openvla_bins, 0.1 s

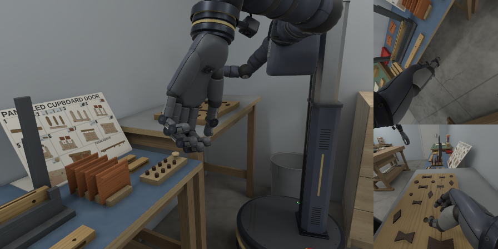R 101 -191 1396, 50 84 -24, -69 22 -69, 18, tips 15 24 125, 15 70 126, 7 43 74, -9 40 66, -21 39 60. L 52 20 315, 35 87 -35, 69 -49 -53, 0, tips 65 -96 79, 23 -81 105, 5 -84 111, -13 -78 106, -32 -68 91. Base. Camera 1133, -5 -96 -27

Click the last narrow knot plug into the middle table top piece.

128 128 128 128 128 128 49 128 128 128 128 128 128 128 128 128 128 128 128 128 128 128 115 119 136 127 130 130 0 128 128 128 128 128 128 128 128 128 128 128 128 128 128 128 128 128 128
